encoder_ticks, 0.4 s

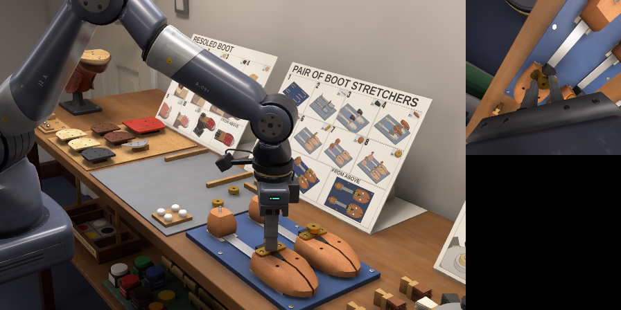R joints 52 46 72 0 61 166, 383 -415 67, 1 0 -100, 62 78 0, 23. Torso joints 456. Base. Camera -248 -1079 577, 59 72 -36, 78 -63 2
2643,2577,2872,2053,2738,3937,23,456,0,0,2048

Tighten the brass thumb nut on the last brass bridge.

2643,2579,2871,2054,2737,3933,33,456,0,0,2048
